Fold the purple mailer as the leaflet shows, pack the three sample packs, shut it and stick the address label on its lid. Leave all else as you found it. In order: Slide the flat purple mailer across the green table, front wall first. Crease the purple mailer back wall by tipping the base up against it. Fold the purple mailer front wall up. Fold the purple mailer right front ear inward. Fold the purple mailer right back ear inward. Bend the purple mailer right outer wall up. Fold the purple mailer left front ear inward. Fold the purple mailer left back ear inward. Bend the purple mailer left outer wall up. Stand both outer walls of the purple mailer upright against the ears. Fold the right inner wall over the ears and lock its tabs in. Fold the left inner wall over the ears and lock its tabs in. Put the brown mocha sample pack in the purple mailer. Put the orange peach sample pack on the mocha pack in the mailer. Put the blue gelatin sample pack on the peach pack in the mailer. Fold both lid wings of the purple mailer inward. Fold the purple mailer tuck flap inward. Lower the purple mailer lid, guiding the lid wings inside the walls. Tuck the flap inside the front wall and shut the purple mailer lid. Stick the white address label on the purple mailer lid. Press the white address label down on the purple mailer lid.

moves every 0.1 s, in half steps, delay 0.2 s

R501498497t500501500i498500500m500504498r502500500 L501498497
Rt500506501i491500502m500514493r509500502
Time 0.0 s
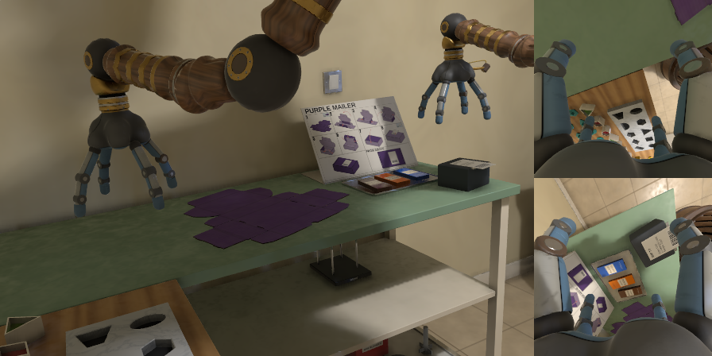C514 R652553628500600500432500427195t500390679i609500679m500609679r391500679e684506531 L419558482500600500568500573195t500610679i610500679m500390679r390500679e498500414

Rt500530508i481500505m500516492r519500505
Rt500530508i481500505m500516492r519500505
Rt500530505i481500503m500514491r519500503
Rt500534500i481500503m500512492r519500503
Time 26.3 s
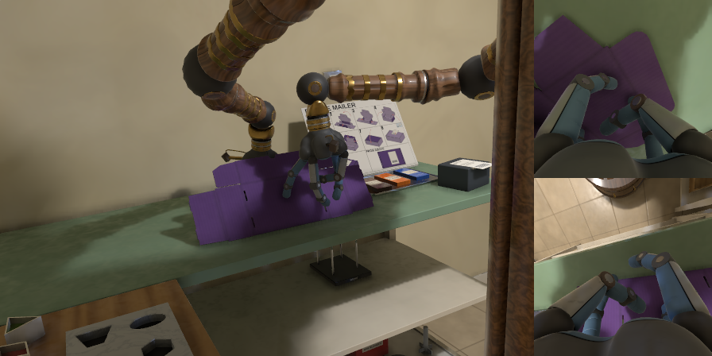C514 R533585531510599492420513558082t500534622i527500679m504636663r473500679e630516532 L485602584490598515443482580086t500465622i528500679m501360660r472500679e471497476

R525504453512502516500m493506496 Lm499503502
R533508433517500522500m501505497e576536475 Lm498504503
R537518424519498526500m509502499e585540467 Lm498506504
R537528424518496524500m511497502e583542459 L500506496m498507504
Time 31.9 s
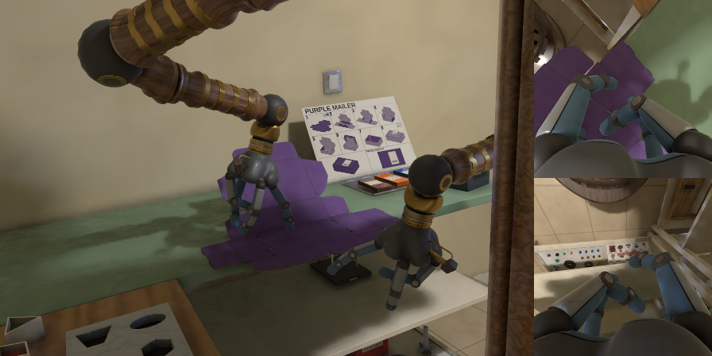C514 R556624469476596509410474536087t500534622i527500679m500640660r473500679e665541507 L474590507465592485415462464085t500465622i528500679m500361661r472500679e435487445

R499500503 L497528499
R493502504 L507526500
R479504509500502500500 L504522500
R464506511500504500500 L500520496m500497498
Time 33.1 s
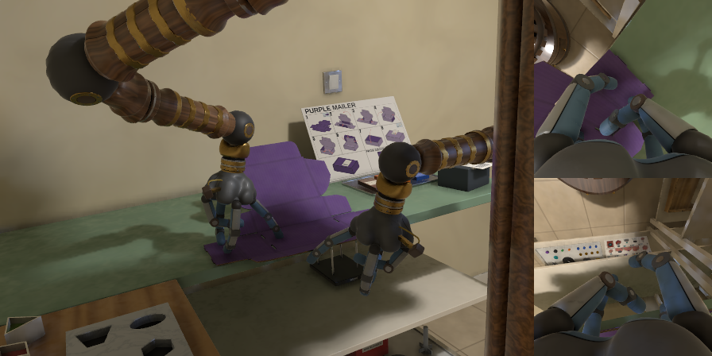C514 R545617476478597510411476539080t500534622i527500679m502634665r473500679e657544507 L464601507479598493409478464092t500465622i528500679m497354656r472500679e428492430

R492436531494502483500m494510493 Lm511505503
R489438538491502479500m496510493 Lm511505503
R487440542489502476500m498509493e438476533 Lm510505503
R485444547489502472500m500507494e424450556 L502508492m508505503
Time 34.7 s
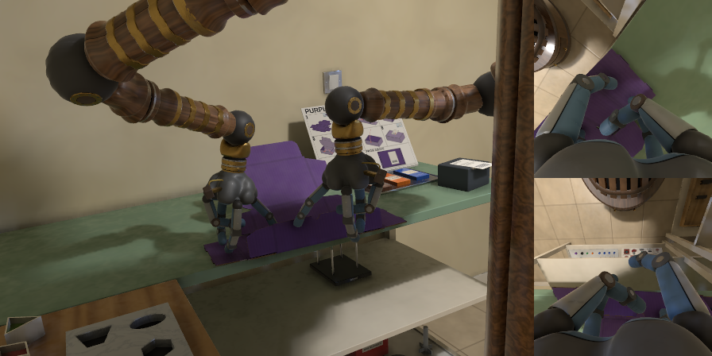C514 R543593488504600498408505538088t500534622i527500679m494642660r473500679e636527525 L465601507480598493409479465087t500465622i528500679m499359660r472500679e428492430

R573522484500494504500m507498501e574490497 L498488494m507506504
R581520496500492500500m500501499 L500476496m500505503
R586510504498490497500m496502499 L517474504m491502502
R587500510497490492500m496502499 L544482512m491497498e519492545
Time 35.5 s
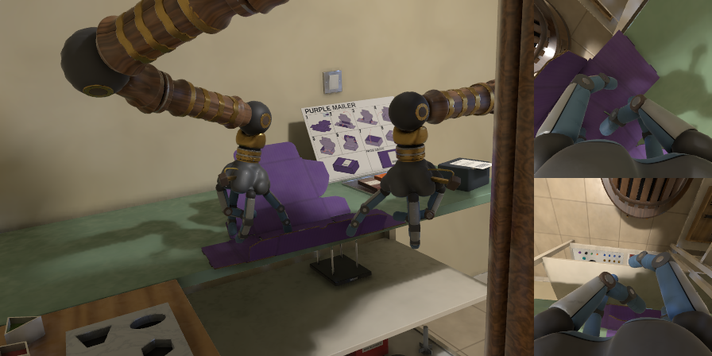C514 R573598486503600499404503526086t500534622i527500679m500640661r473500679e667520524 L472596509476597491410474466083t500465622i528500679m499362662r472500679e431490437

R560490538498492489500e545464500 L552500514
R546492539499494491500 L525514505
R537494538498496494500 L503526498
R533494536498496494500 L498528497
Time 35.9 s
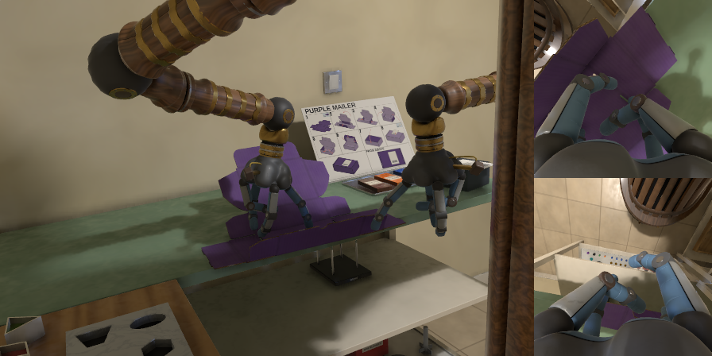C514 R591595495511599498402511518086t500534622i527500679m500640661r473500679e681511524 L486595514475596491410473466085t500465622i528500679m500361661r472500679e437492446

R528496532 L499522498
R520498523501498497500 L501520497m499498499
R513498513501500497500 L501518497m498498499
R506498506501500497500 Lm498497498
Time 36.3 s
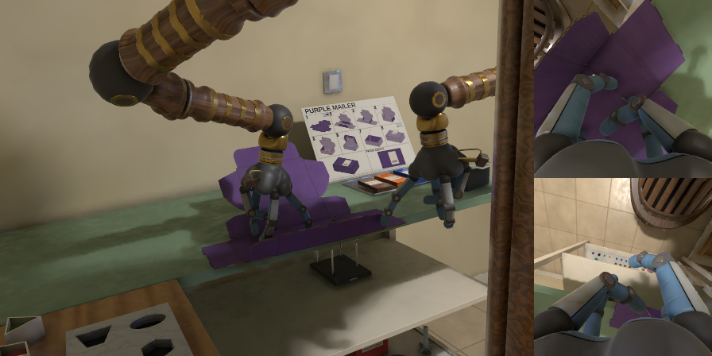C514 R598594503514599497402514515086t500534622i527500679m500640661r473500679e688505524 L486600514478597492409476466085t500465622i528500679m501361661r472500679e438495445

hold
R499500498 Lm498500500
Lm498502501
L500508496m499504503
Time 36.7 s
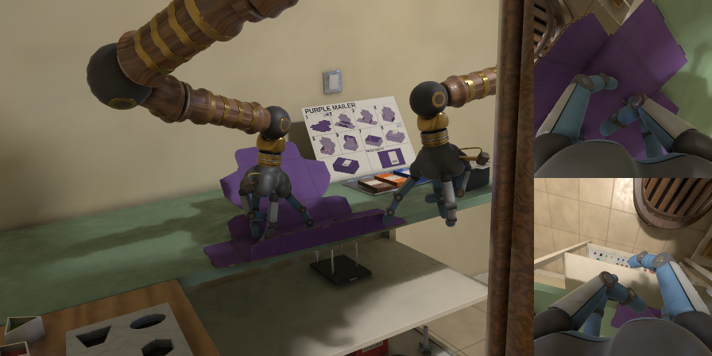C514 R599594504515599497402515515086t500534622i527500679m500640661r473500679e688503524 L486601514480598493409479466088t500465622i528500679m500358659r472500679e437496444

R500498500 Lm499505503
R500500507 Lm500506504
R500498519500502500500 Lm501506504
R494486532500502496500 Lm502506504
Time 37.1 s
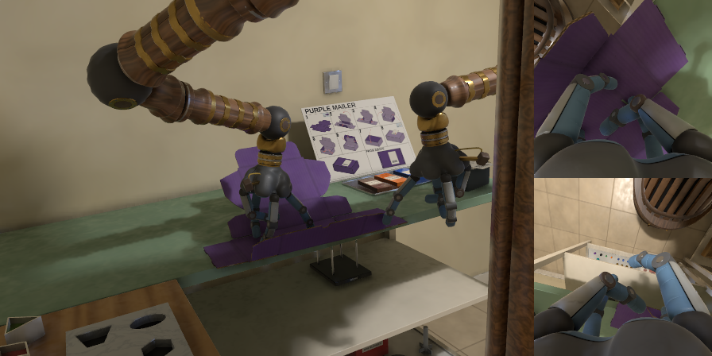C514 R599594504515599497402515515086t500534622i527500679m500640661r473500679e688504524 L486601514480598493408479466087t500465622i528500679m499359660r472500679e437496444

R485474543499500491500 Lm503506504
R470470543499500491500
R460470538499500491500m499501499
R451474527500500493500m498502498
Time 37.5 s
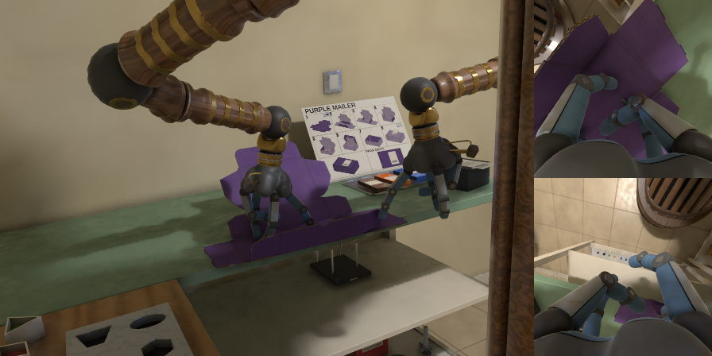C514 R597591512519598497403519515085t500534622i527500679m501639661r473500679e685501527 L486601514480598493409479465086t500465622i528500679m500360660r472500679e437496444

R445478518501500494500m498503498 Lm500506504
R444488510500498496500m498504497e431500525 Lm499506504
R443498503501496497500m499505496e431500523 Lm498506504
R447510496502492499500m501505496 Lm498506504
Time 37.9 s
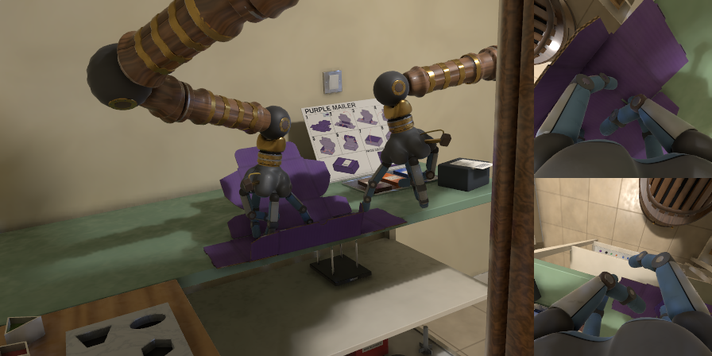C514 R586586518524597496404525515084t500534622i527500679m499638662r473500679e673500533 L486601514480598493409479465086t500465622i528500679m501360660r472500679e437496444

R454518491500490500500m503505497 Lm498506504
R466518491501490502500m505505497
R481512496501494502500m505503498 Lm499507504
R500502504m504498501 Lm500507504
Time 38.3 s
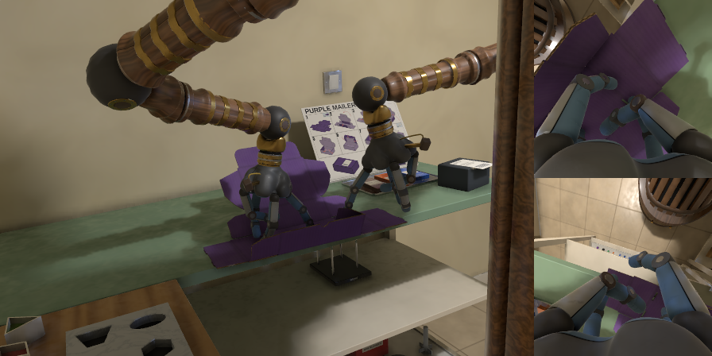C514 R577588517526596497404526510088t500534622i527500679m499641660r473500679e659501537 L486601514480598493408479466086t500465622i528500679m499360660r472500679e437496444

R518498517500498500500m500496502 Lm501507504
R542498528500494500500m496495503 Lm502506504
R560502535498490501500m493495503 Lm503505503
R570504543499484503500m495498501e571468492 Lm503504503
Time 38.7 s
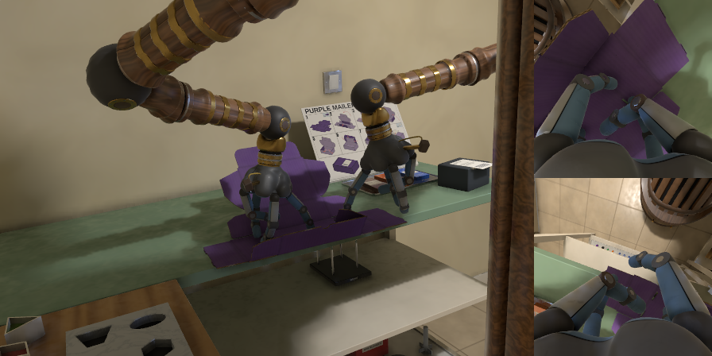C514 R577589520526597498404526507087t500534622i527500679m503640660r473500679e658501537 L486601514480598493408479466085t500465622i528500679m499361661r472500679e437496444

R574502548500480504500m500501500e575460490
R563494564501476509500m502502499 Lm501503503
R550490582500474512500m502502499 Lm500504503
R533492595498476508500 Lm499505504
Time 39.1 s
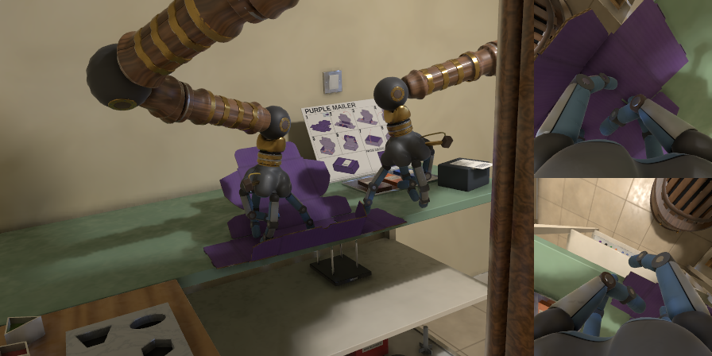C514 R591590530523597501403523494085t500534622i527500679m498639661r473500679e673495535 L486601514480598493409479465086t500465622i528500679m501359660r472500679e437496443

R514500600499478503500 Lm498507505
R497508602501480502500e481480515 Lm498508505
R486514600501480502500e467486519
R478514599501480502500 Lm499508505
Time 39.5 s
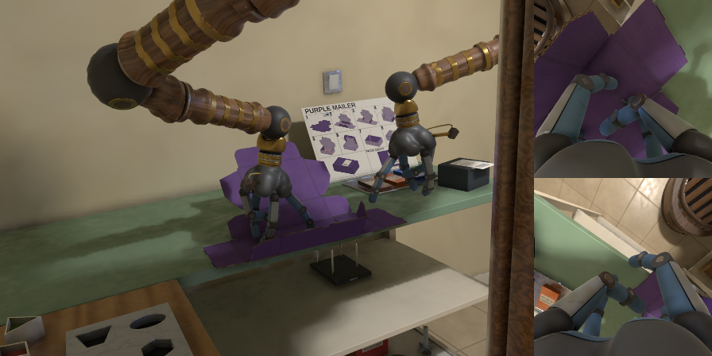C514 R597590551517598503405518476086t500534622i527500679m500640661r473500679e683487533 L486601514480598493409479465086t500465622i528500679m500359660r472500679e437496444

R473514596501482502500
R468516594502484503500 Lm500507504
R460516590502484503500e438508518 Lm501506504
R452514574501488502500e431506518 Lm501505503
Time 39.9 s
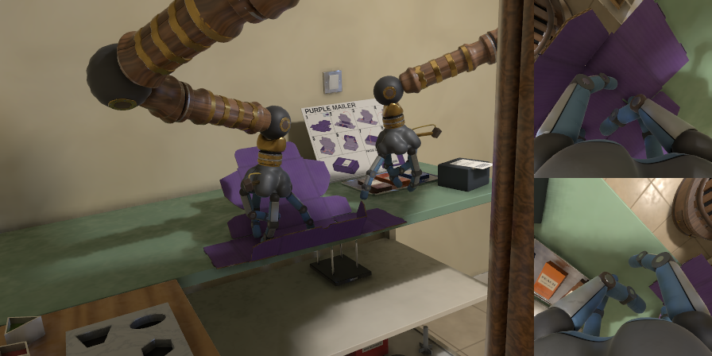C514 R593593573516599505409516463086t500534622i527500679m500640661r473500679e675486537 L487601514480598493408479466085t500465622i528500679m499361661r472500679e437496443

R444514553503492501500e427512516 Lm502503503
R440512524503496501500e435514511 Lm501503502
R444506502 Lm501502502
R458500482 Lm500504503
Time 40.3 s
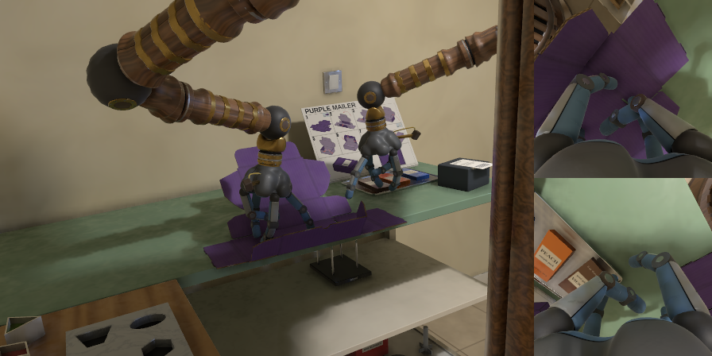C514 R582597588514599506412515455086t500534622i527500679m500640661r473500679e661488541 L486601514480598493409479465086t500465622i528500679m501359660r472500679e437496443

R478498469
R502490458501504502500 Lm499506504
R521482451501510502500 Lm499507505
R523476443499512503500m501500500e539492494 Lm498508505
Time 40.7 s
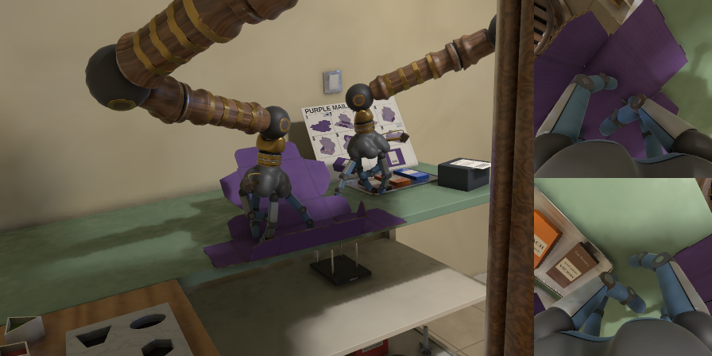C514 R575597584514599507412516456086t500534622i527500679m500640661r473500679e654489542 L486601514480598493409479465087t500465622i528500679m500359660r472500679e437496443

R513474432498514504500e534490494 Lm499508505
R498474423497520502500m503499500 Lm499508505
R485476417497524499500 Lm500507505
R469482418499528498500m503501499 Lm501506504
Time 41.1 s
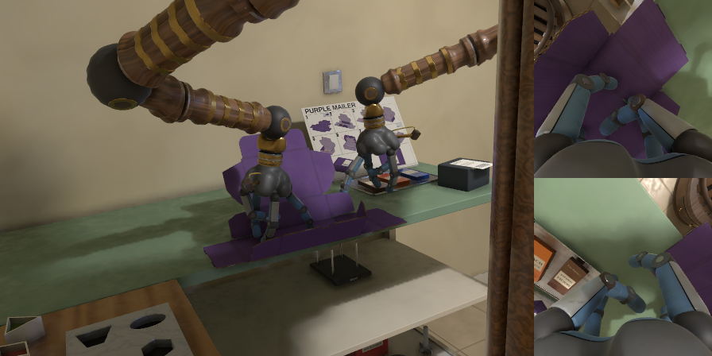C514 R578592572512599505407513466085t500534622i527500679m500639662r473500679e663487540 L487601514480598493408479466085t500465622i528500679m499361661r472500679e437496443

R459488422500528496500m501504498 Lm502505504
R452498429499526491500m500506496e443518508 Lm502505504
R451508441499524491500m498507495e430516509 Lm502505504
R459510458499520491500m497506496
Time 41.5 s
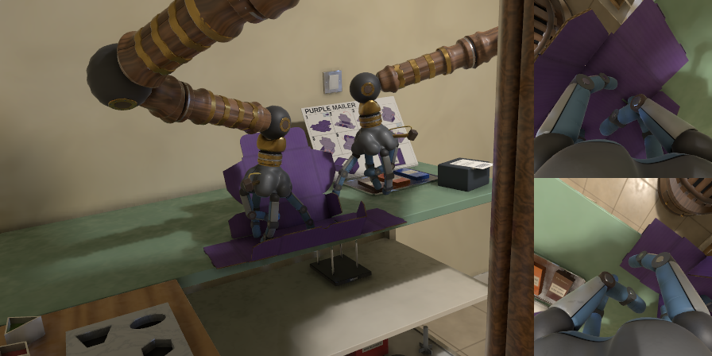C514 R573589556514599503402514483084t500534622i527500679m502637662r473500679e662490540 L486601514480598493409479465085t500465622i528500679m500360661r472500679e437496443

R472506471498512494500m496504497 Lm500507505
R488502484499506498500m497500500
R500500496500502500500m499496502 Lm498509506
Rm503495503 Lm498510506
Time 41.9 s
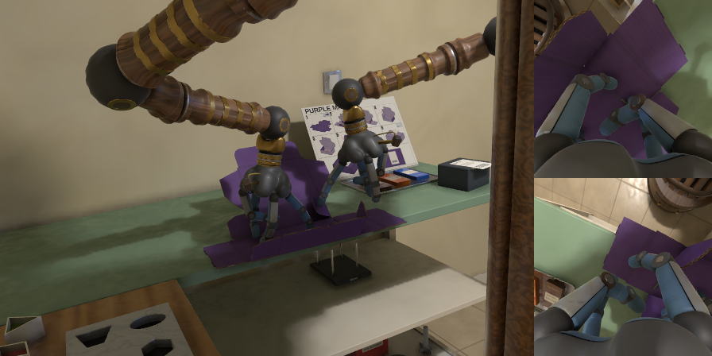C514 R564590546520598500402520498089t500534622i527500679m498643659r473500679e650493541 L486601514480598493409479465087t500465622i528500679m501359660r472500679e437496444

Rm505495503 Lm498510506
Rm507496502
Rm505499500 Lm499508505
R497500499m502502499 Lm500506505
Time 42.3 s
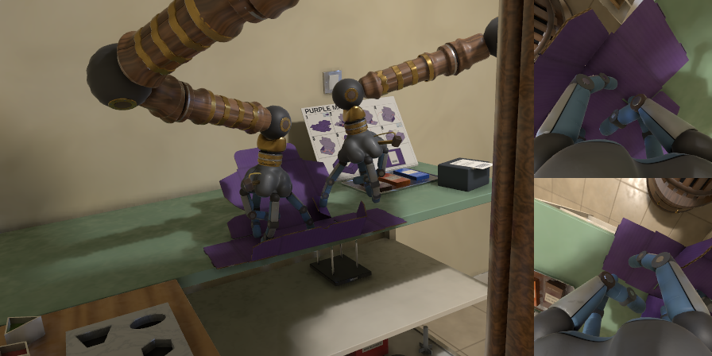C514 R564590546520598500402520499084t500534622i527500679m501637662r473500679e650493541 L487601514480598493408479466084t500465622i528500679m499361661r472500679e437496444

Rm497506497 Lm501505504
Rm492506497 Lm501505504
Rm489506495 Lm502506504
Rm490504497 Lm502506505
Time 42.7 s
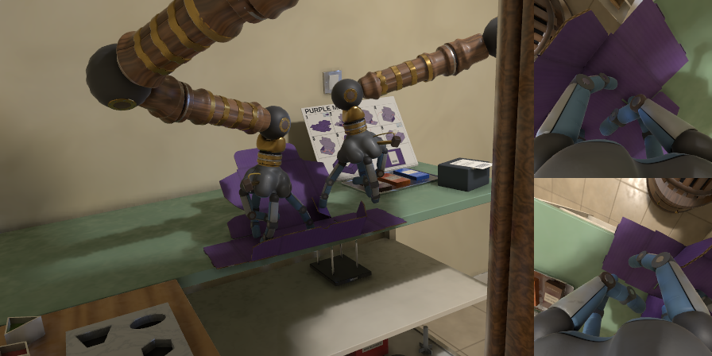C514 R564590546520598500402520499086t500534622i527500679m503639661r473500679e650493541 L486601514480598493408479466086t500465622i528500679m500359660r472500679e437496443

Rm495500499 Lm501507505
Rm502497502 Lm501508506
Rm510495503 Lm500509506
Rm511495503 Lm499510507
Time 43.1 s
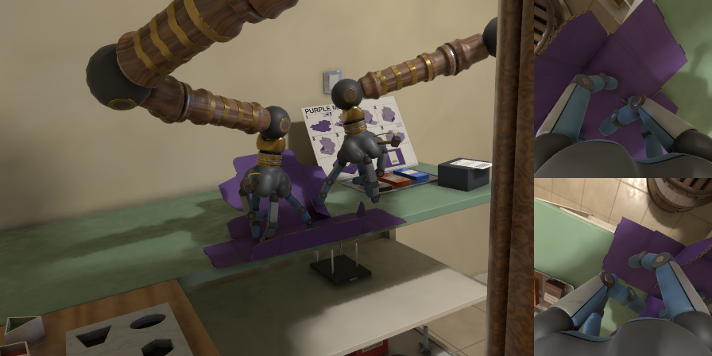C514 R564590546520598500402520498089t500534622i527500679m492642659r473500679e650493541 L486601514480598493409479465087t500465622i528500679m501359660r472500679e437496443

Rm511496502 Lm499510507
Rm509499500 Lm498510507
Rm503503498
Rm495506497 Lm499510507
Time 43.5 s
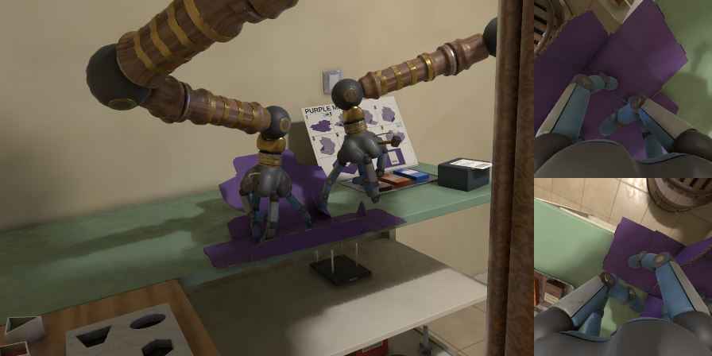C514 R564590546520598500402520499083t500534622i527500679m504636662r473500679e650493541 L486601514480598493409479465086t500465622i528500679m500360660r472500679e437496443

R502498499m489506497
R511496510501494502500m489505497 Lm500510507
R524496523500488504500m490503497 Lm501510507
R543500537499484506500m492500499
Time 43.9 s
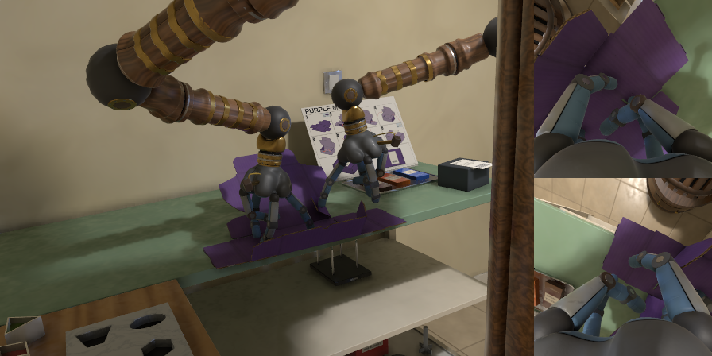C514 R564590546520598500402520498088t500534622i527500679m500642660r473500679e650493541 L486601514480598493408479466086t500465622i528500679m499360660r472500679e437496443

R560504545499484506500m498497502 Lm502511507
R573510539500490507500m505497502e568490487
R578514521500498507500m508499501
R584508486500504507500 Lm501509506
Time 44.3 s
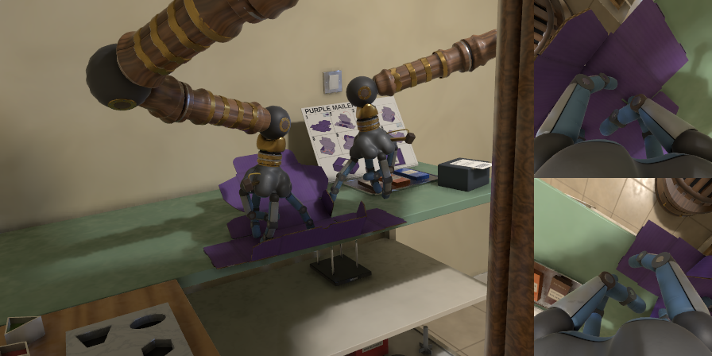C514 R574591555516599502402516487087t500534622i527500679m493641660r473500679e660492540 L486601514480598493409479465085t500465622i528500679m500360661r472500679e437496443

R589502457499512510500 Lm500508506
R588502441500518512500e612510445 Lm499507505
R585508433500522514500e610512434 Lm498507505
R582514431500524514500 Lm498507505
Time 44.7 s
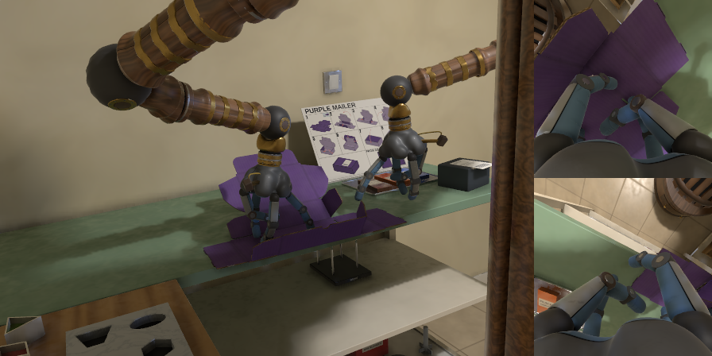C514 R592593551509600501401509492086t500534622i527500679m500640661r473500679e681492533 L486601514480598493409479465085t500465622i528500679m501360661r472500679e437496443

R579520428500528514500 Lm499506505
R572532427501530516500
R563544428500530519500 Lm500506505
R550560437502526522500 Lm501507505
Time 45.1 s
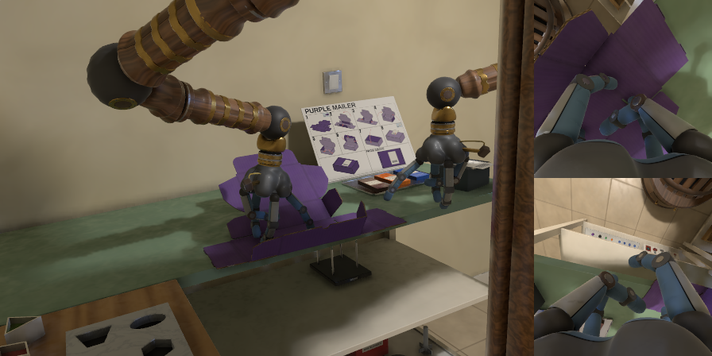C514 R610596536497600501401497512086t500534622i527500679m500640661r473500679e706495515 L486601514480598493409479466086t500465622i528500679m499359660r472500679e437496443

R535576447506524525500 Lm502508505
R518586458507520526500
R502588470509518525500 Lm502509506
R486586483510514522500 Lm502508505
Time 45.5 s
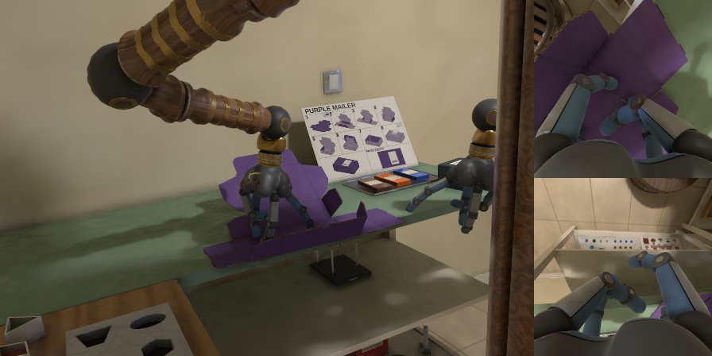C514 R619609525483598505406482529086t500534622i527500679m500640661r473500679e724506488 L486601514480598493409479465086t500465622i528500679m500360660r472500679e437496444

R470578491509510521500e487550461 Lm501507505
R463550498505506511500e479526511 Lm501506504
R463520505502502503500e475516531 Lm500505504
R466494510500498500500e481506534
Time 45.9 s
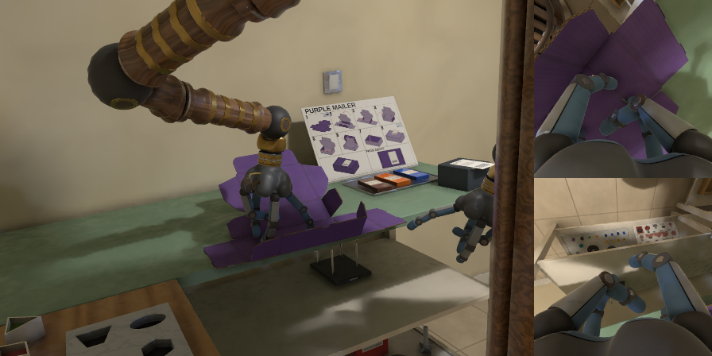C514 R615629520466593514415463537086t500534622i527500679m500640661r473500679e725519470 L486601514480598493409479465085t500465622i528500679m501360661r472500679e437497444

R473476510500494500500 Lm499505504
R484458508501490497500 Lm498505504
R491444508500488496500 Lm497506505
R495426510498486489500m501500500e497460552 Lm497507505
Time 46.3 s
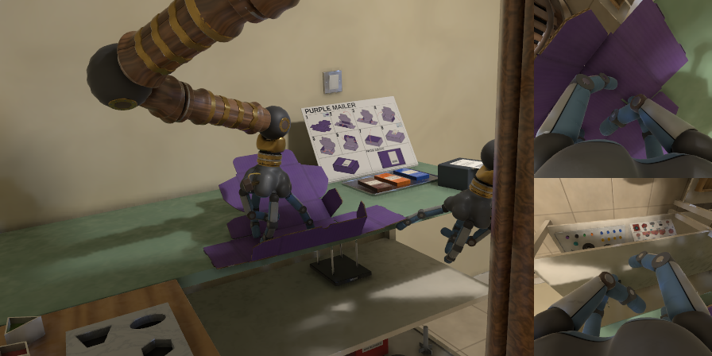C514 R609628523465593514415462536086t500534622i527500679m500640661r473500679e721520476 L486601514480598493409479465086t500465622i528500679m501359660r472500679e437496443

R494414509494484483500e488456567 Lm498508505
R488410508493482478500 Lm499508506
R479412509494482480500 Lm501508506
R470416505494482480500 Lm502508505
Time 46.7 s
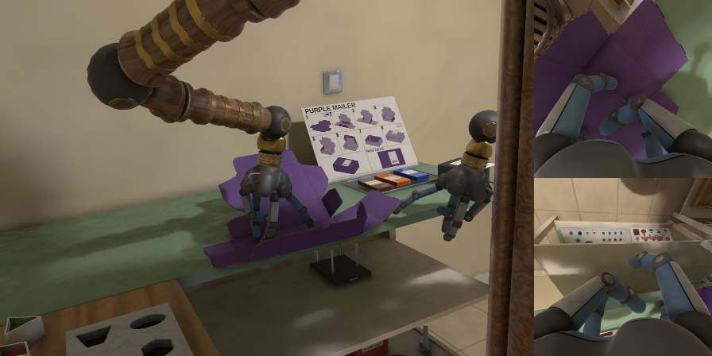C514 R607610525473596508408472526085t500534622i527500679m500639661r473500679e721512487 L486601514480598493408479466086t500465622i528500679m499360660r472500679e437496444

R461422502496480479500m499502499 Lm502508505
R453430501497480481500 Lm502508505
R446440501497482485500
R440450498499484487500m500500499 Lm501506504
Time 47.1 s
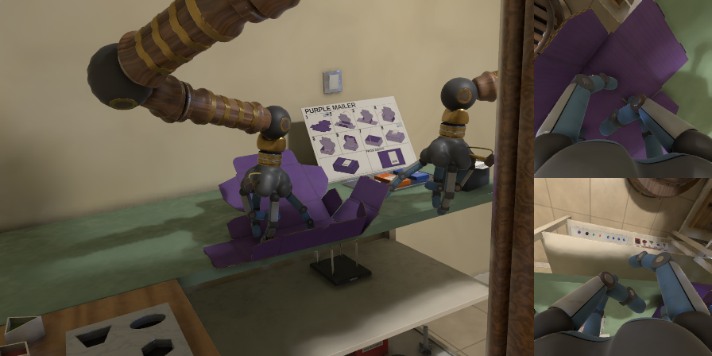C514 R601593526487599502402487513086t500534622i527500679m500639661r473500679e712500507 L486601514480598493408479466085t500465622i528500679m500361661r472500679e437496444

R437458495500486488500m500499500 Lm500505504
R435468487499490491500m501498500 Lm499504503
R436478482500496493500m501500500 Lm498503503
R450484482m502503498e436500534 Lm497504503
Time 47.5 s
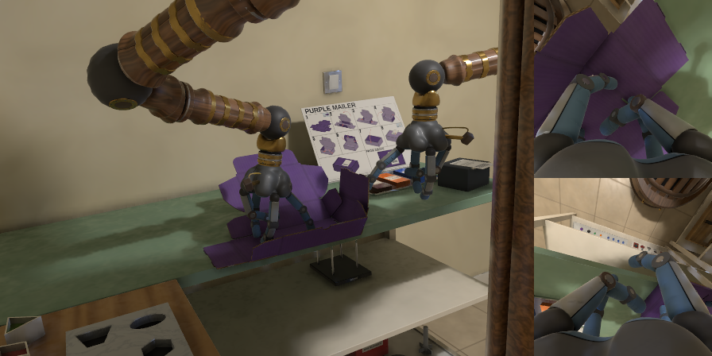C514 R589583526496600500400496502083t500534622i527500679m499637663r473500679e696495523 L486601514480598493409479465086t500465622i528500679m501360660r472500679e437496444

R468490487501500497500m502506496
R484494494m502507496 Lm498506505
Rm501507496 Lm499507505
Rm500506496 Lm500508506
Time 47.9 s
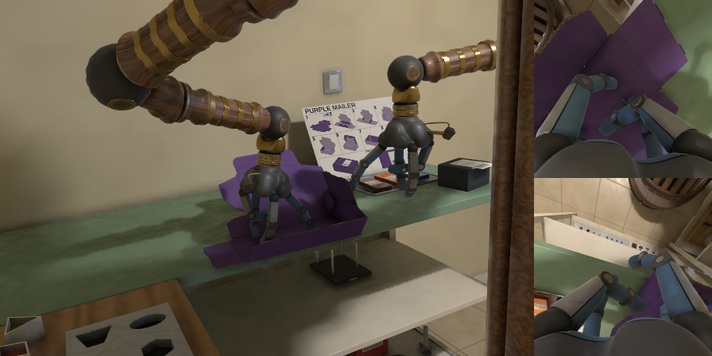C514 R580580523500600500400500502083t500534622i527500679m501637662r473500679e683494531 L486601514480598493408479466087t500465622i528500679m499359660r472500679e437496443

Rm499503497 Lm501509506
R502500499m497499500 Lm502510507
R512498497499502498500m497496502
R527496497500508496500m497495503 Lm502510506
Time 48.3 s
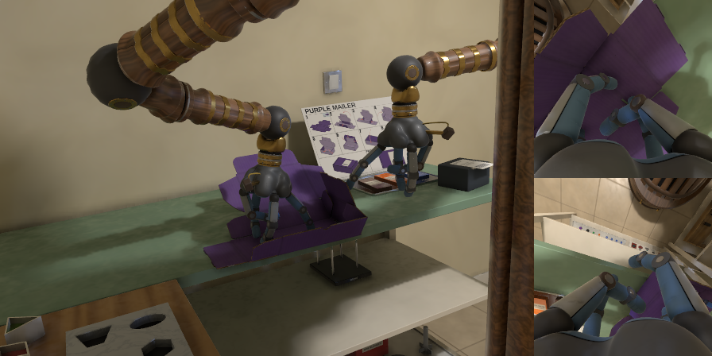C514 R580580523500600500400500502088t500534622i527500679m501642660r473500679e682495531 L486601514480598493408479466086t500465622i528500679m500360660r472500679e437496444

R546496497500512493500m500495502
R558494491499516491500m502498501
R559490467498522489500m505503498 Lm500508506
R550488442498528489500m506505497 L496506493m499507505
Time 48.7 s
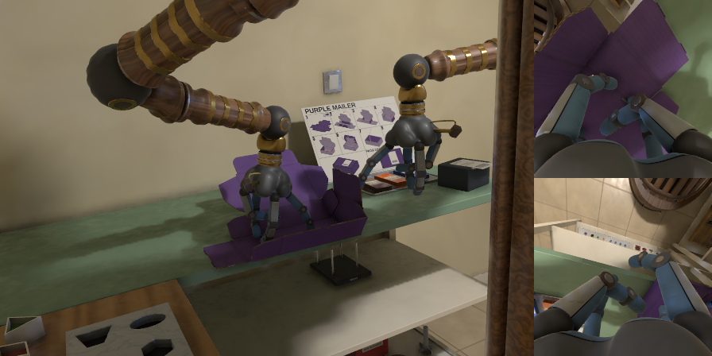C514 R587580522503600500400503508081t500534622i527500679m498635663r473500679e687494529 L486601514480598493409479465085t500465622i528500679m501361661r472500679e437496444

R532488417497532488500m505505497e500516493 L494498494m499505504
R512488404497534488500m502505497 L496482493495500510500m499505504
R481490408497534488500m498504498 L490456485497496507500m499504504e495474508
R454490418495536489500m496501500 L483432470499490503500m500500501e477460486
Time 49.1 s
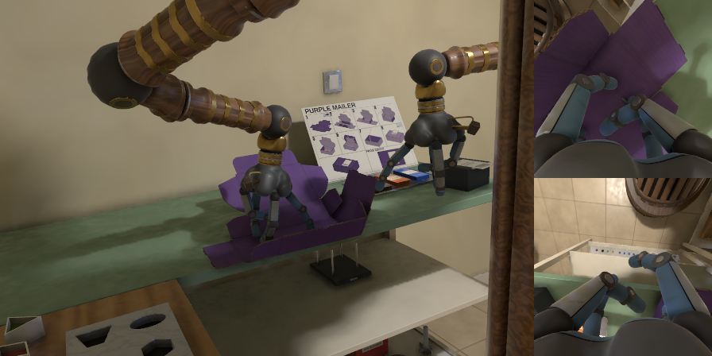C514 R597577509510599496405511530086t500534622i527500679m504639661r473500679e693495525 L486600514479597492409478465084t500465622i528500679m500361661r472500679e437496444

R428490432495536492500m497498501e396536534 L470422450500488500500m500497497
R411492443496534493500m498498501e381514543 L461424432501486497500m501496497
R401494454496532493500e378522533 L459434417501484497500m501497497
R400498462494534494500e383514525 L463448405500482496500
